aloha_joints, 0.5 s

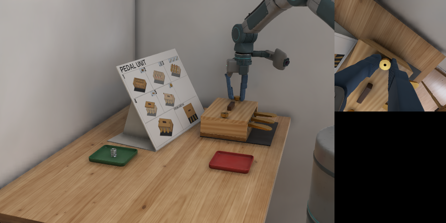R joints -44 58 66 0 56 -155, 533 493 93, 0 0 -100, 34 -94 0, 24. Torso joints 253. Base. Camera -1160 123 561, 89 35 -30, 38 -93 2
[-0.776, 1.013, 1.147, 0.002, 0.974, -2.711, 0.27, 0.253, 0.000, 0.000, 0.000]

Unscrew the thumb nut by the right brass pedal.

[-0.777, 1.015, 1.142, -0.006, 0.982, -2.809, 0.40, 0.253, 0.000, 0.000, 0.000]
